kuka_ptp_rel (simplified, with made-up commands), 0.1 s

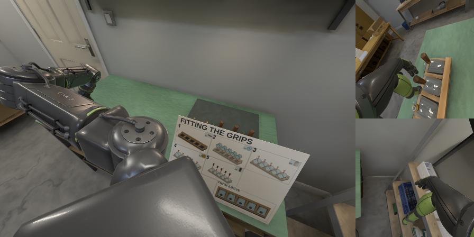R joints 123 40 -80 88 -93 97 -132, 505 -189 505, 0 0 -100, 100 0 0, 96, tips 15 -12 123, 21 106 124, 4 106 125, -13 107 122, -28 104 102. L joints 78 134 -108 70 72 -80 117, -180 758 140, 1 3 -100, 100 -10 1, 36, tips 15 -21 124, 24 -72 125, 6 -72 125, -10 -41 66, -21 -39 59. Torso joints 445. Base. Head 66 46. Camera 52 76 615, 28 63 -72, 91 -41 0

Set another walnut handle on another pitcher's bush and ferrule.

L: PTP_REL {A1 -1.40, A2 0.72, A3 2.21, A4 0.70, A5 0.63, A6 -1.08, A7 -0.94}
